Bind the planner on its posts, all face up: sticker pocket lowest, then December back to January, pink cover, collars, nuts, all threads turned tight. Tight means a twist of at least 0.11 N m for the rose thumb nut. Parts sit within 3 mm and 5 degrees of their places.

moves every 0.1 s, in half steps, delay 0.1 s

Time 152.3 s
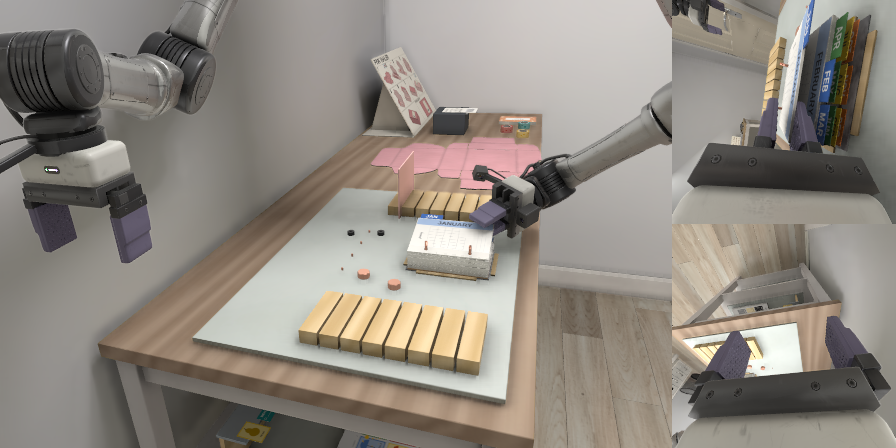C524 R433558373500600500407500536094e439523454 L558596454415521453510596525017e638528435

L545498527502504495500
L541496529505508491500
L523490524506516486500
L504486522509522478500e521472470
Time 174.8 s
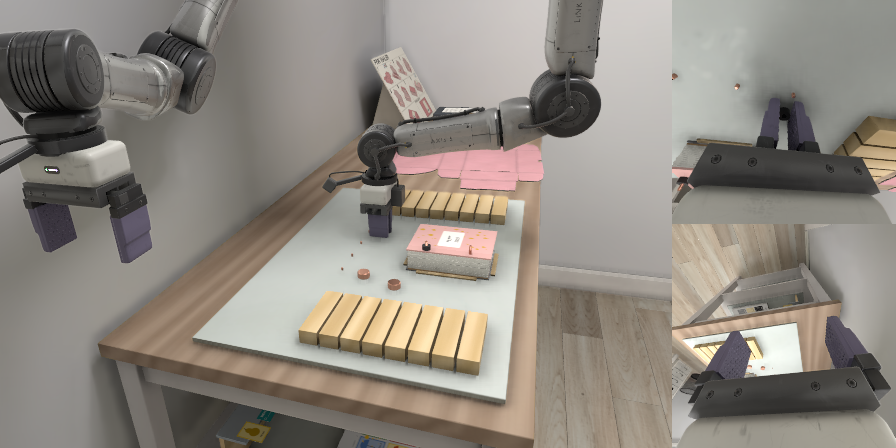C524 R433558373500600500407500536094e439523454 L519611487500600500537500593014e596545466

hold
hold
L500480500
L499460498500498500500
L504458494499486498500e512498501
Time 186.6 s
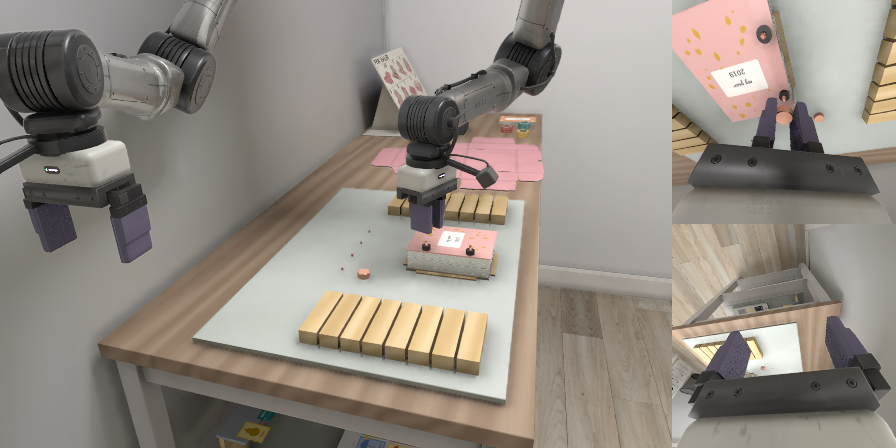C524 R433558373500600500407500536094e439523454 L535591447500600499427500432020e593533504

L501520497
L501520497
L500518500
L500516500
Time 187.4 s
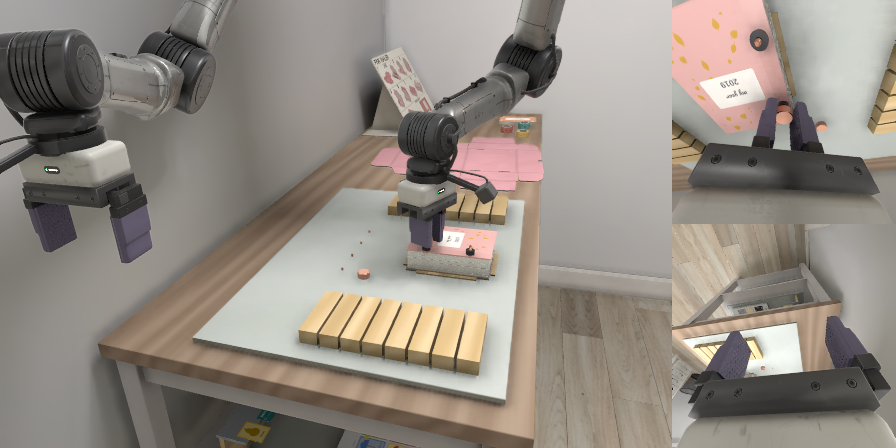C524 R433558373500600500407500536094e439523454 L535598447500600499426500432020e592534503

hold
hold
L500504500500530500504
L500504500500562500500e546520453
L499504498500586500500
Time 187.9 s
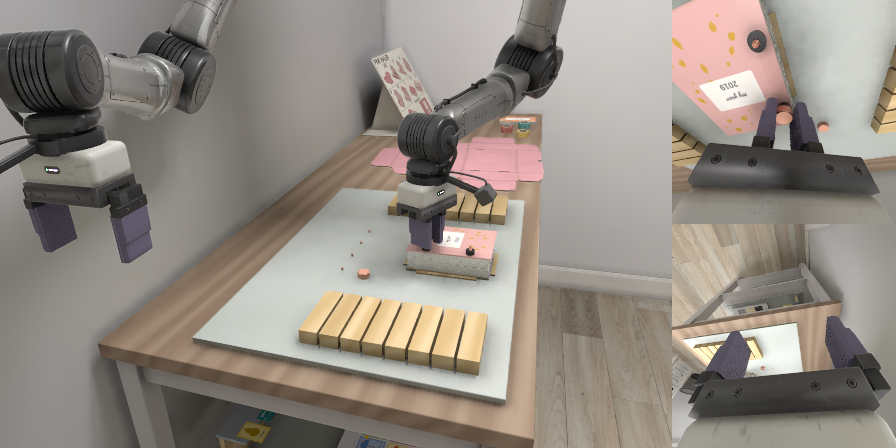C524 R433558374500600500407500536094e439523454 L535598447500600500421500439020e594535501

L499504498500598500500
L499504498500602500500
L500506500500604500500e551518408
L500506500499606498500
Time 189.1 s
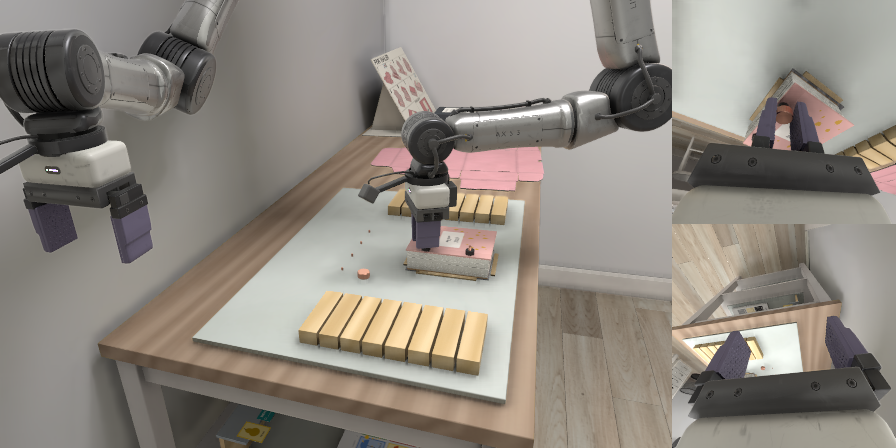C524 R433558373500600500407500536094e439523454 L534598447500600499504501600020e616541448

L500506500500604500500
L502506499499604498500
L502506499499606498500
L502506499500606500500
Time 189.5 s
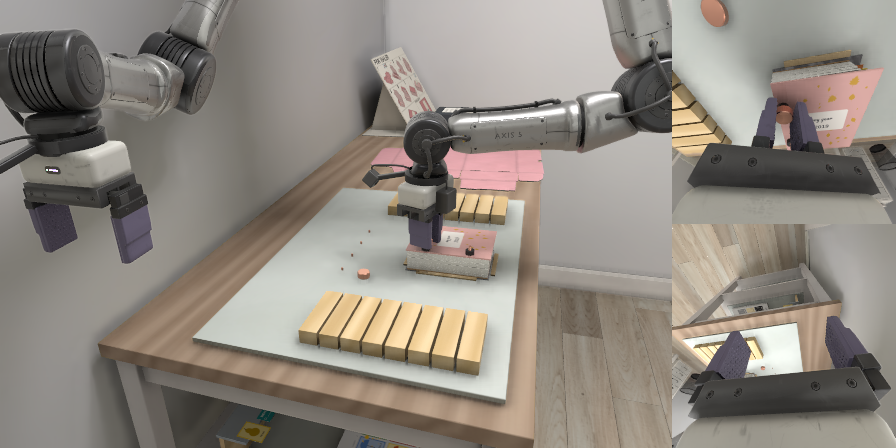C524 R433558373500600500407500536094e439523454 L534598447500600500573500568020e614538432

L502506499500604500500
L502506499499604498500
L502506499499606498500
L502506499500606500500
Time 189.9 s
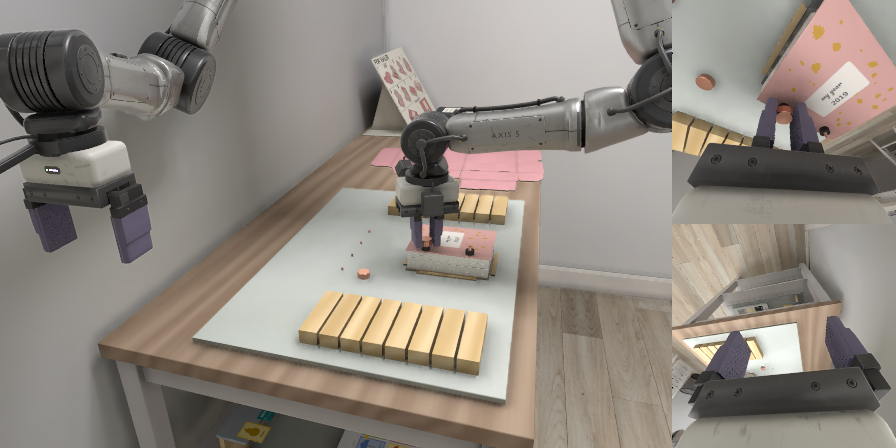C524 R433558373500600500407500536094e439523454 L535598447500600500600500496020e609534417

L502506499500604500500
L502506499499604498500
L502506499499606498500
L502506499499604498500
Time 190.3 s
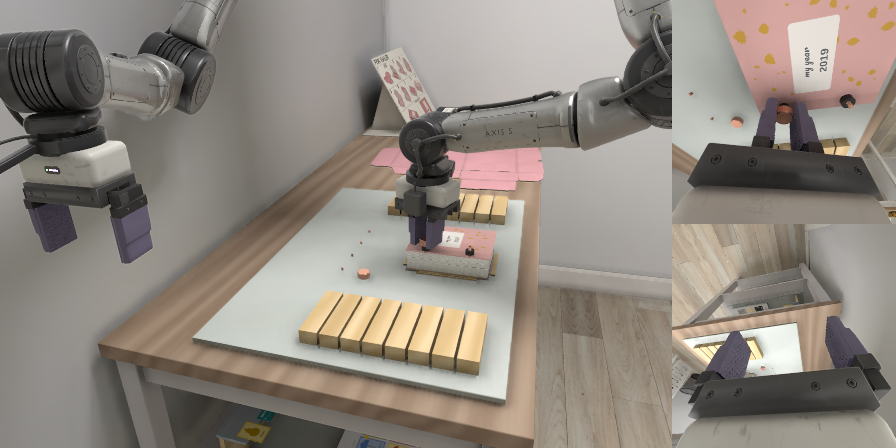C524 R433558373500600500407500536094e439523454 L535598447500600500568500426020e600528404

L502506499500604500500
L502506499502606499500
L500506500499606498500
L500506500499606498500
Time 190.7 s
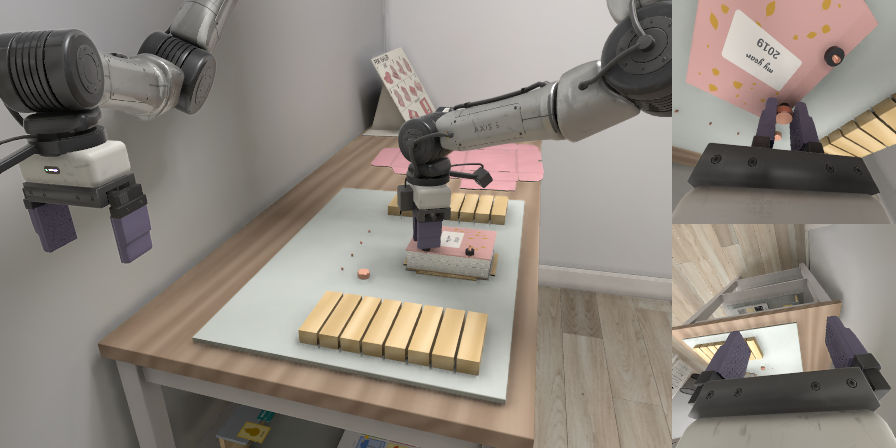C524 R433558373500600500407500536094e439523454 L535598447500600500496500400020e588520394

L499506498499604498500
L502506499500592500500
L502506499500574500510
L502506499499544498500
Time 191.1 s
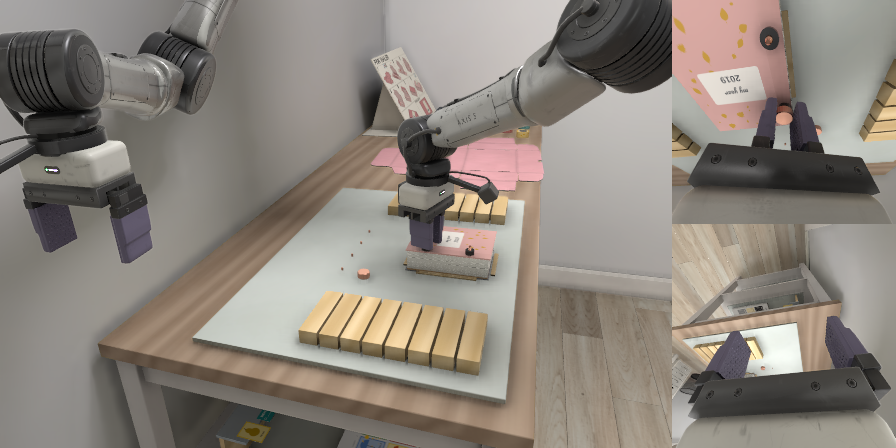C524 R433558373500600500407500536094e439523454 L535598447500600500429500429020e572511387

L502506499499516498500
hold
hold
hold
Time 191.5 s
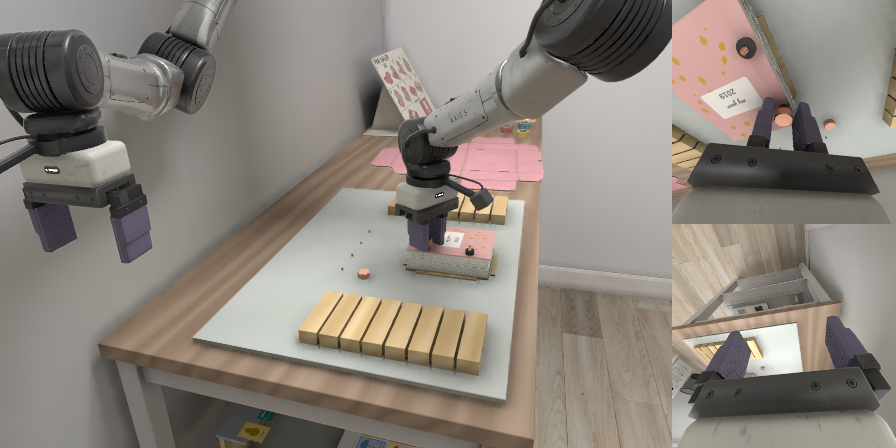C524 R433558373500600500407500536094e439523454 L535599447500600499417500444030e567508386

hold
hold
L498500501500484500500
L498500501500466500500
L501500502500448500500
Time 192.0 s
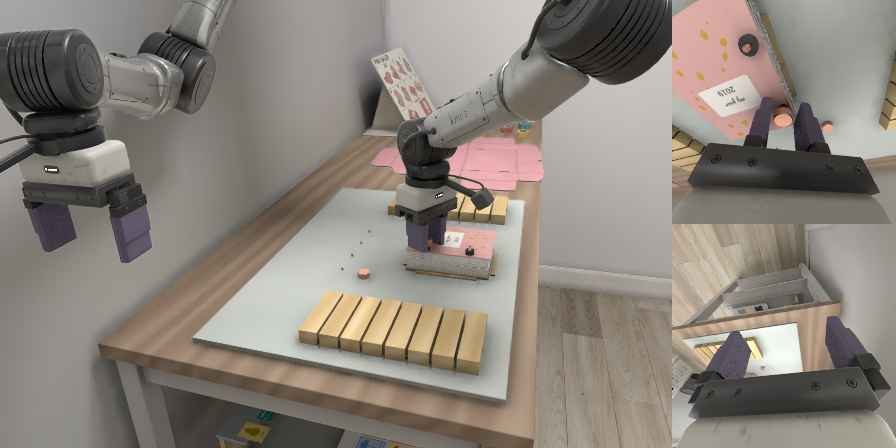C524 R433558373500600500407500536094e439523454 L535599447500600499422500438030e568509386

L500500500501430502500
L500500500500410500500e573540526
L500500500498398501500
L501500502498394501500
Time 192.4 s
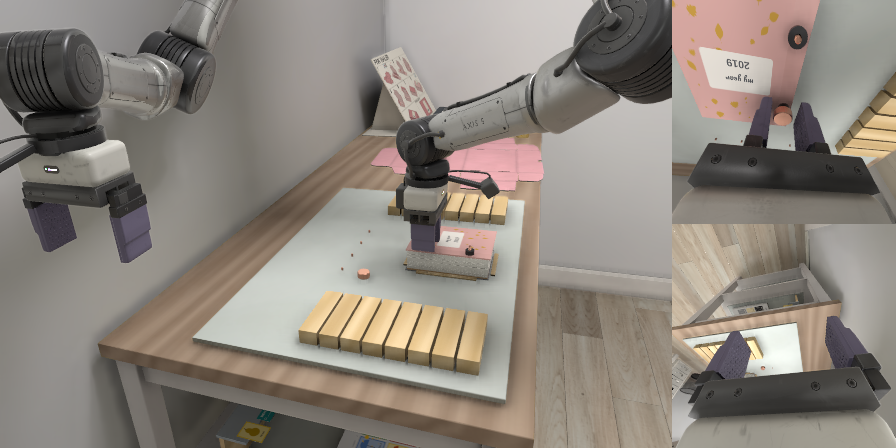C524 R433558373500600500407500536094e439523454 L535599447501600500470500405030e580515390

L500500500498392501500
L500500500500390500500
L500500500500390500500
L500500500498392501500
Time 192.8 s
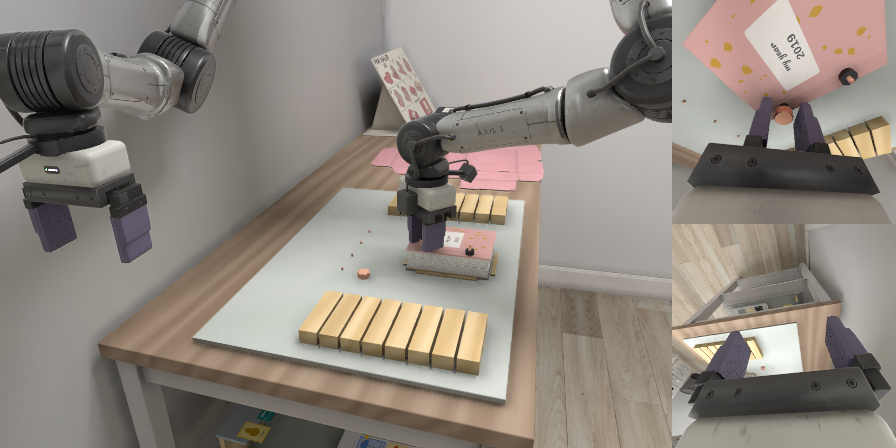C524 R433558373500600500407500536094e439522454 L535599447501600500550500413030e594524399

L500500500498392501500
L501500502498392501500
L500500500498392501500
L500500500498392501500
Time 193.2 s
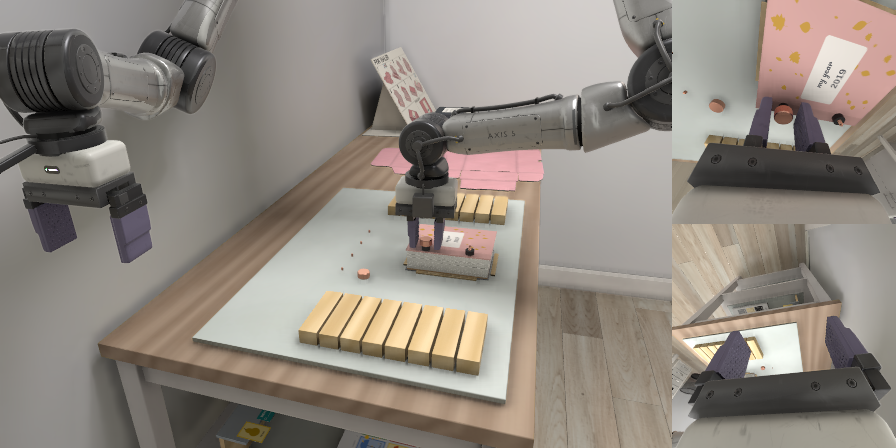C524 R433558373500600500407500536094e439522454 L535599447501600500598499478030e605531411

L500500500498390501500
L501500502498390501500
L501500502501392502500
L498500501501392502500
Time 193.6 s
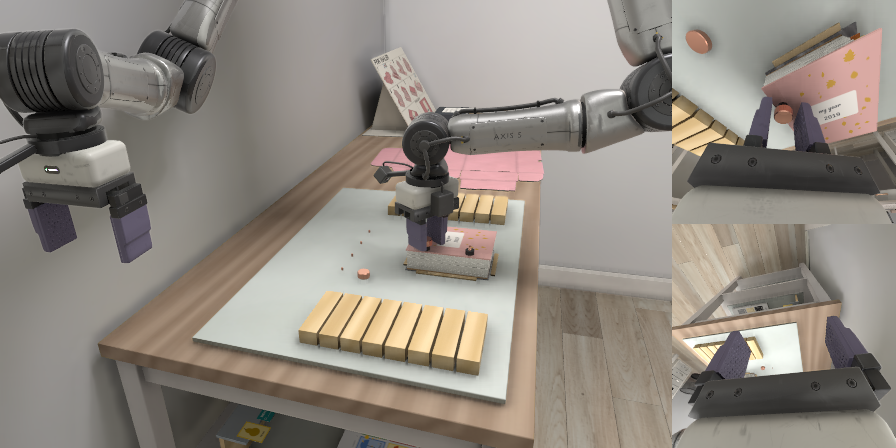C524 R433558373500600500407500536094e439522454 L535598447500600500582500558030e612536426

L497500499498392501500
L498500501497390499500
L501500502500390500500
L500500500500392500500
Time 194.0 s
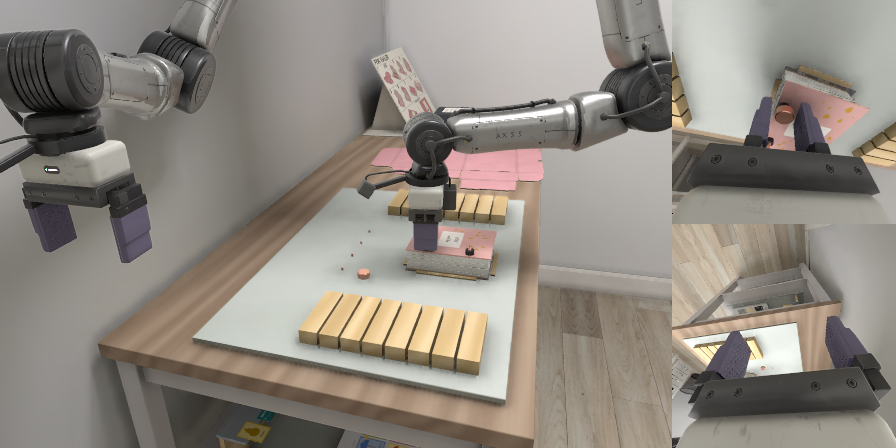C524 R433558373500600500407500536094e439522454 L535598447500600500512500599030e615540443

L500500500498392501500
L498500501498392501500
L501498502498392501500
L500498500500392500500
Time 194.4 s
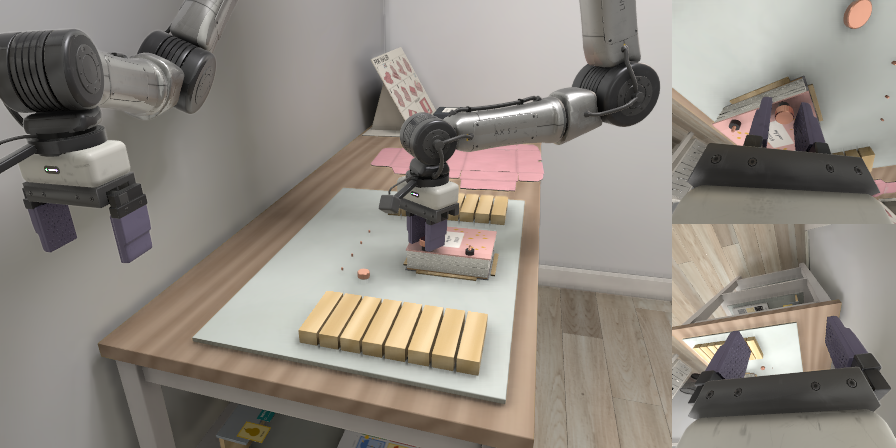C524 R433558374500600500407500536094e439522454 L535598447500600500435500576030e614541463

L500500500500390500500
L498500501498390501500
L498500501498392501500
L498498501500392500500e445482583
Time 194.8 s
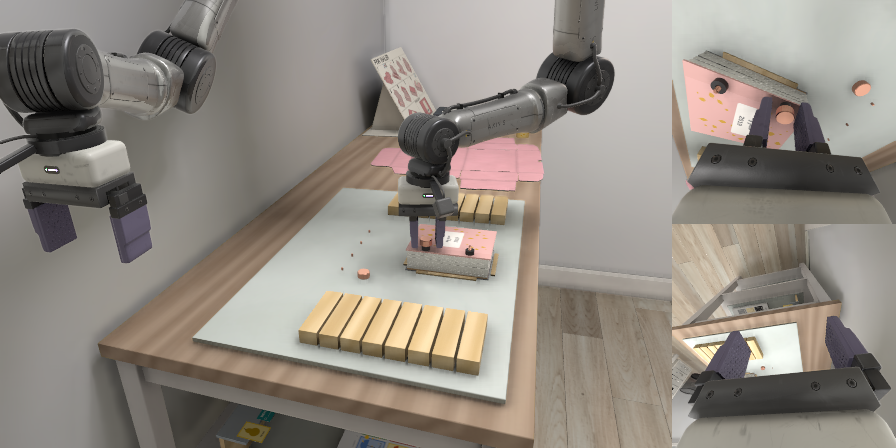C524 R433558373500600500407500536094e439522454 L535598447500600500400500503030e607540484

L500498500500392500500
L500500500497392499500
L498500501497392499500e441474556
L498500501500392500500e471488523
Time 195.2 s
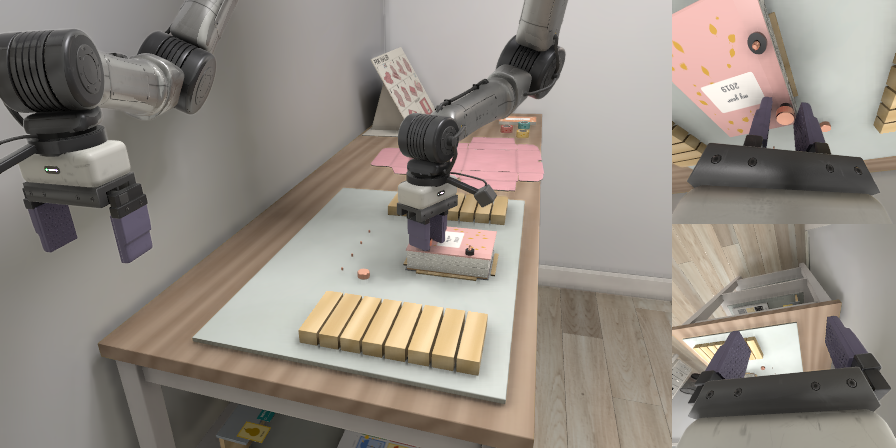C524 R433558374500600500407500536094e439523454 L535598447500600500430500428030e593534502

L501498497500390500500e492496506
L499498498498390501500e495498504
L498500501498392501493e500500500
L500500500500404500500e502502499
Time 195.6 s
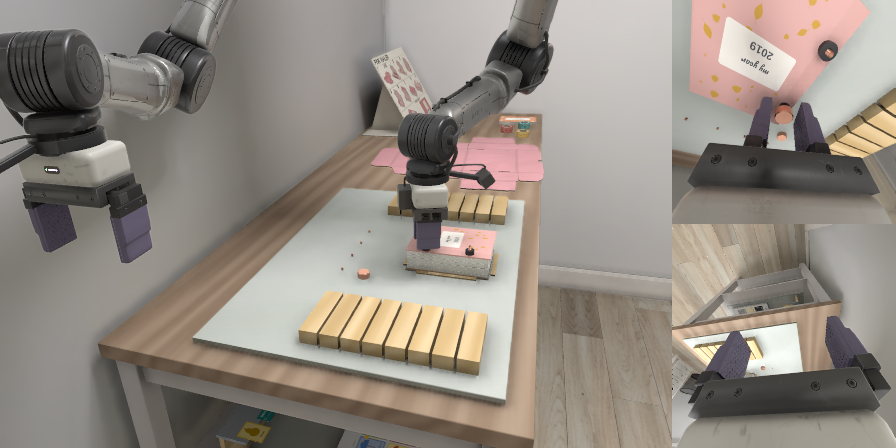C524 R433558373500600500407500536094e439523454 L535598447500600500506500400030e589533505

L499500498500422500500e496498502
L497500499500456500500
L498500501500486500493
hold
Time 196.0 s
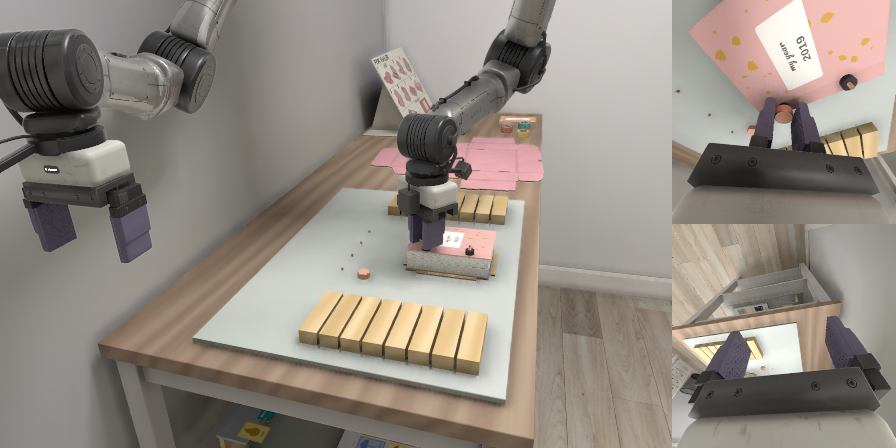C524 R433558373500600500407500536094e439522454 L535598447500600500551500414020e588532506

hold
L500500500500500500493
hold
L500500500500500500504
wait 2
L500500500500532500500e530512479
L500500500500564500500
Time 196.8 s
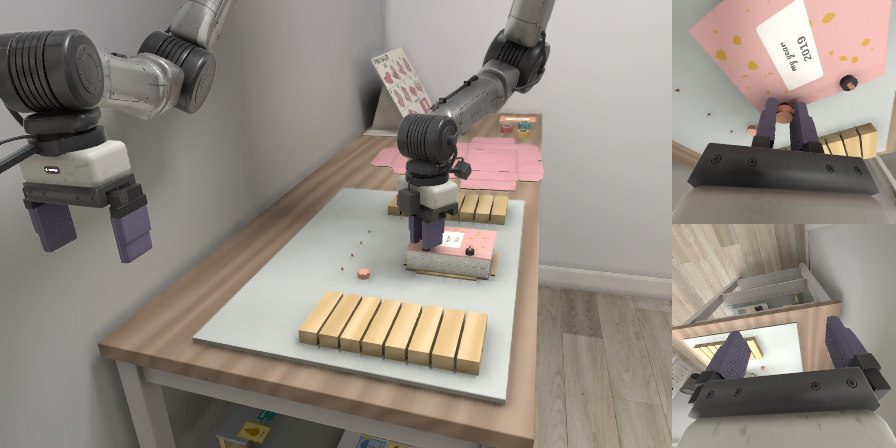C524 R433558374500600500407500536094e439522454 L535598447500600500549500413020e588532506

L502502499500586500500e563526442
L500502500500598500500
L500502500500602500500e563524420
L500504500500604500500
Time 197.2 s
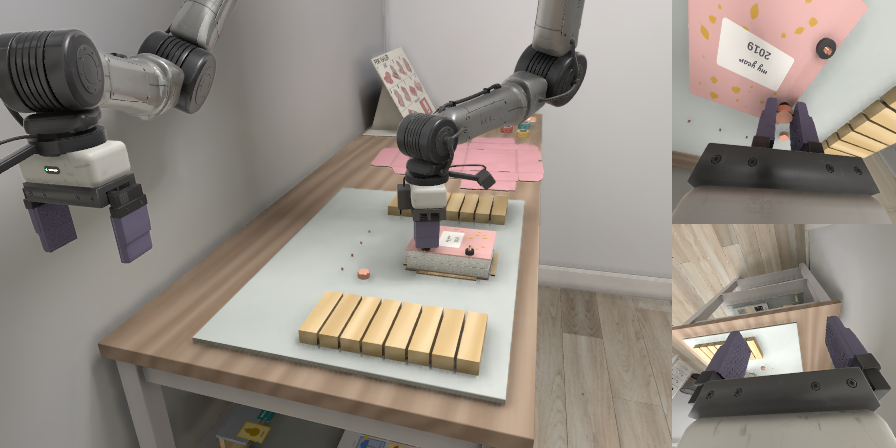C524 R433558373500600500407500536094e439523454 L535598447500600500483500401020e600537494

L500504500500606500500
L500504500500604500500e543512410
L502504499500604500500
L502504499500604500500
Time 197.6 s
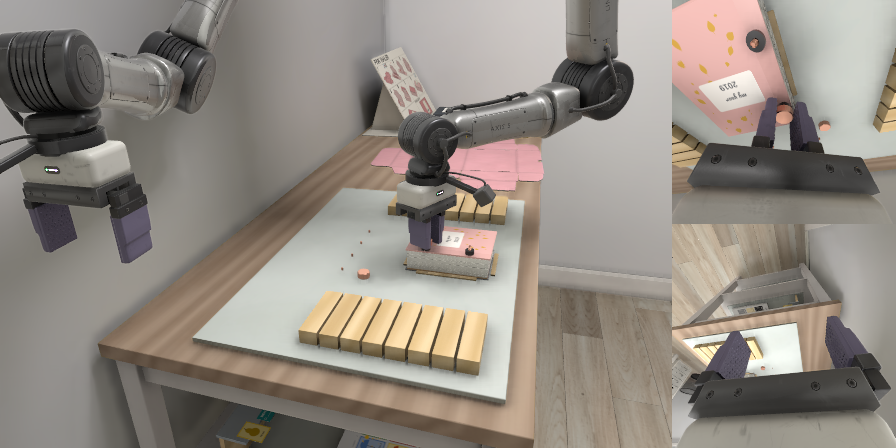C524 R433558373500600500407500536094e439522454 L535598447500600499417500444020e611541475

L502504499499604498500e520502410
L502504499499604498500
L502504499501604497500
L502504499501604497500e502492414
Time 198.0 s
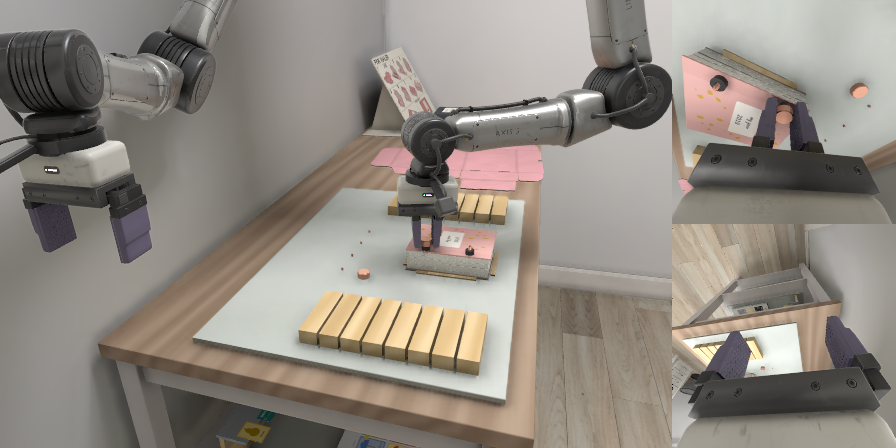C524 R433558373500600500407500536094e439523454 L535598447500600499402500519020e616541456

L502504499500604500500
L502504499500604500500
L502504499499604498500
L502504499499604498500e482484422
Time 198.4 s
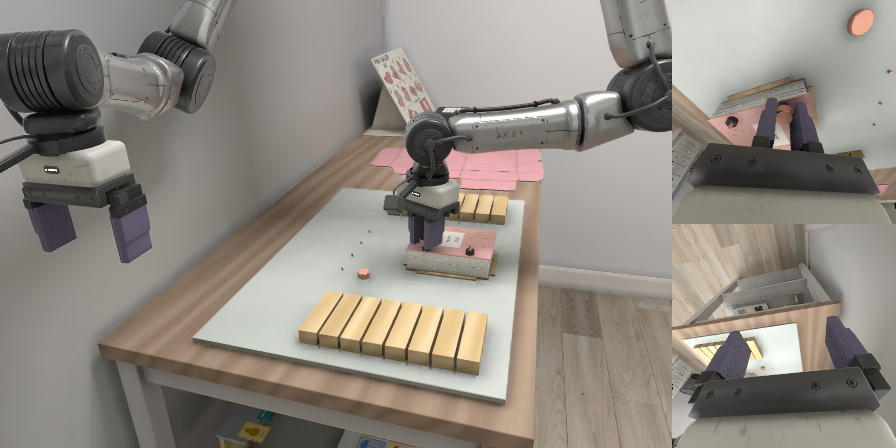C524 R433558373500600500407500536094e439522454 L535598447499600500445500583020e615539439

L502504499499604498500
L502504499499604498500
L502504499499604498500
L502504499499604498500
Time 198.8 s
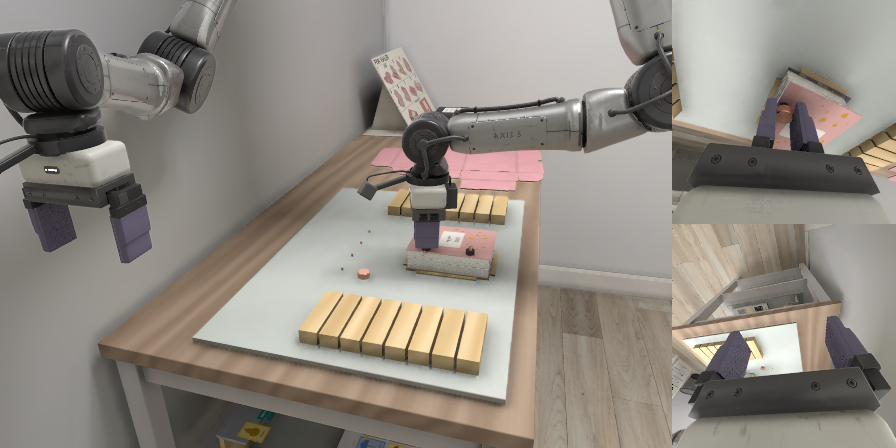C524 R433558373500600500407500536094e439523454 L535598447500600499520501598020e611535423

L500504500500604500500
L500504500502606499500e457472434
L500504500499606498500
L500504500499604498500
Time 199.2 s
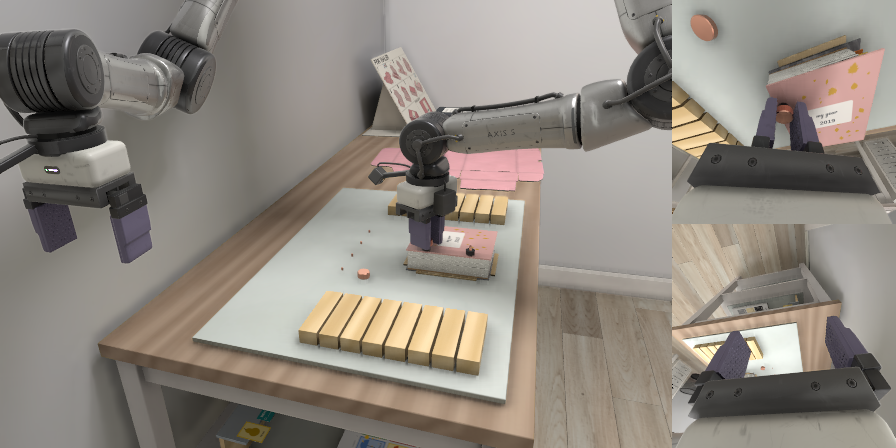C524 R433558373500600500407500536094e439523454 L535598447500600500584500554020e604530409

L500504500500604500500
L500504500500604500500
L500504500500606500500
L500504500500606500500
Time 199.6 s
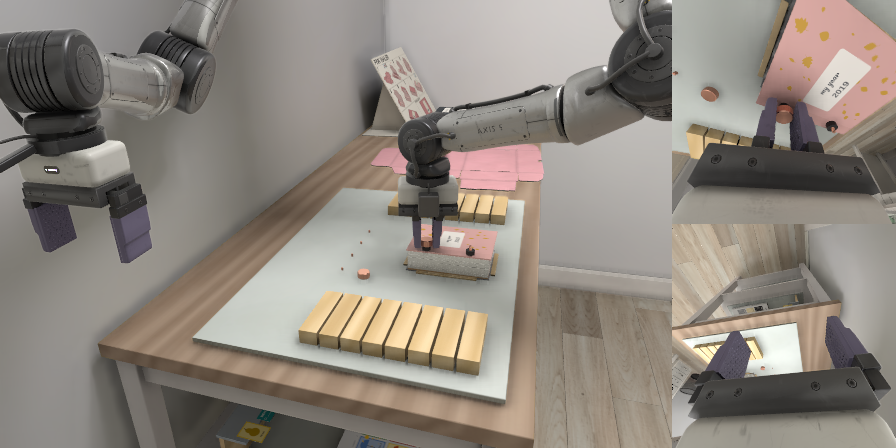C524 R433558373500600500407500536094e439523454 L535598447500600500597500478020e593523398

L500504500499604498500e452476475
L500504500499604498500e480492492
L500504500500604500500e494500501
L500504500500606500500e496500500
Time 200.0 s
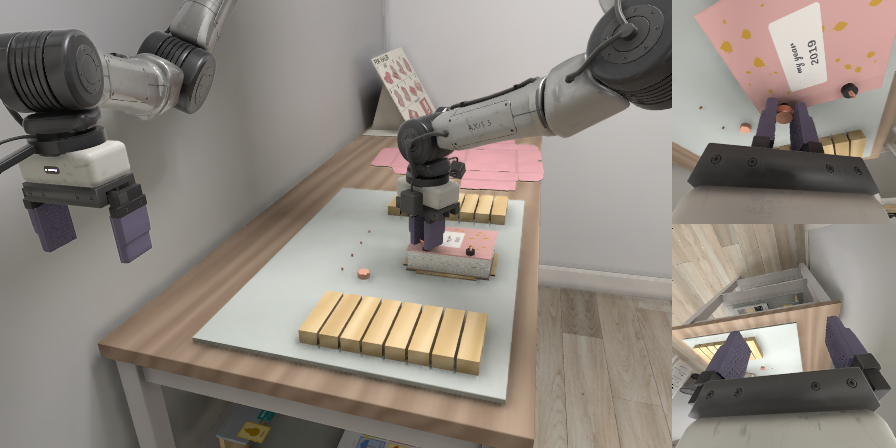C524 R433558374500600500407500536094e439523454 L535598447500600499553500415020e585518392

L500504500500606500500e494500501
L500504500500606500500e487494495
L498504501500604500500
L498504501499602498500e436468478
